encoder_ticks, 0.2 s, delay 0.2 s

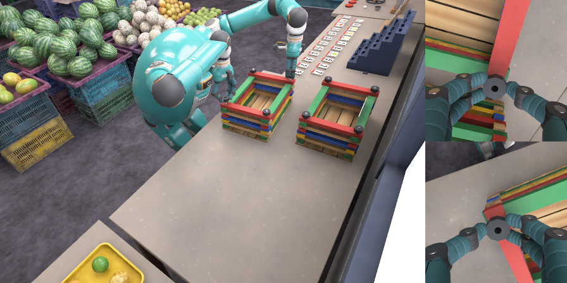R joints 134 77 -70 137 -60 91 -156, 328 -150 966, 0 0 -100, 40 91 0, 20, tips 0 -19 145, 12 19 147, -12 19 146. L joints 130 58 -77 92 -73 97 162, 528 109 966, 0 0 -100, -13 99 0, 21, tips 0 20 145, 12 -18 147, -12 -19 147. Torso joints 355. Base. Camera 745 -940 1585, -39 61 -69, 89 45 -10
3568,2928,1249,3601,1370,3084,275,20,0,-19,145,12,19,147,-12,19,146,3525,2706,1174,3097,1218,3149,3892,21,0,20,145,12,-18,147,-12,-19,147,355,0,0,2048

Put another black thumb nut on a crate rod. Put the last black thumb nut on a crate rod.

3563,2928,1244,3606,1362,3078,288,5,0,-10,142,12,12,144,-12,12,144,3528,2708,1159,3101,1221,3136,3882,5,0,12,143,12,-13,145,-12,-12,145,356,0,0,2048
